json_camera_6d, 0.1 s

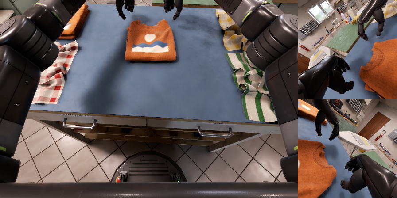R 101 -387 638, -10 33 94, -55 -80 22, 37, tips 15 21 124, 21 73 126, 4 73 125, -13 74 122, -28 76 110. L -99 -392 642, 10 34 94, -54 81 -24, 37, tips 15 -21 125, 21 -73 126, 4 -73 126, -13 -74 122, -27 -75 109. Base. Head 0 56. Camera 1297, 0 -47 -88
{"right": {"position": [0.101, -0.387, 0.638], "rotation": [-0.828, 0.495, -0.265, -0.552, -0.803, 0.224], "gripper": 0.037, "thumb": [0.015, 0.021, 0.124], "index": [0.021, 0.073, 0.126], "middle": [0.004, 0.073, 0.125], "ring": [-0.013, 0.074, 0.122], "little": [-0.028, 0.076, 0.110]}, "left": {"position": [-0.099, -0.392, 0.642], "rotation": [0.839, 0.478, -0.260, -0.535, 0.811, -0.237], "gripper": 0.037, "thumb": [0.015, -0.021, 0.125], "index": [0.021, -0.073, 0.126], "middle": [0.004, -0.073, 0.126], "ring": [-0.013, -0.074, 0.122], "little": [-0.027, -0.075, 0.109]}, "base": [0.000, 0.000, 0.000], "head": [-0.002, 0.979]}

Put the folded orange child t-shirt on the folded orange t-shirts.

{"right": {"position": [0.112, -0.396, 0.613], "rotation": [-0.827, 0.495, -0.265, -0.553, -0.802, 0.225], "gripper": 0.040, "thumb": [0.015, 0.019, 0.124], "index": [0.021, 0.075, 0.125], "middle": [0.004, 0.075, 0.125], "ring": [-0.013, 0.075, 0.122], "little": [-0.028, 0.077, 0.110]}, "left": {"position": [-0.108, -0.399, 0.615], "rotation": [0.839, 0.478, -0.260, -0.536, 0.810, -0.237], "gripper": 0.040, "thumb": [0.015, -0.019, 0.124], "index": [0.021, -0.073, 0.126], "middle": [0.004, -0.074, 0.126], "ring": [-0.013, -0.074, 0.122], "little": [-0.027, -0.076, 0.109]}, "base": [0.000, 0.000, 0.000], "head": [0.000, 0.978]}
